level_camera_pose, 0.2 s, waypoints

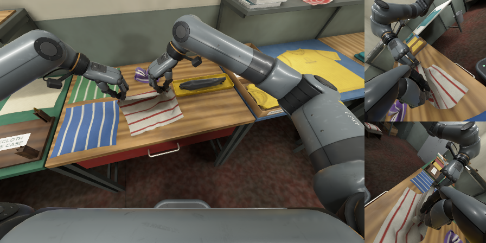R -78 371 418, -3 100 7, -96 -1 -27, 0, tips 17 41 123, 24 57 125, 6 55 124, -14 43 57. L -238 371 377, -2 100 8, -97 0 -25, 0, tips 17 -45 121, 24 -58 124, 6 -51 121, -14 -43 57. Base. Head 0 55. Camera 1304, 0 82 57, 100 0 0
R481593355497600507404499473000t500500500i500500500m500500500r500500500 L440593344498600508403500475000t500500500i500500500m500500500r500500500 B500500500 E500500

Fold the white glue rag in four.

R479598361496599512404500473000t501512496i499493497m500495498r500499500 L439598351497599512403500475000t503488495i499509497m500501500r500501500
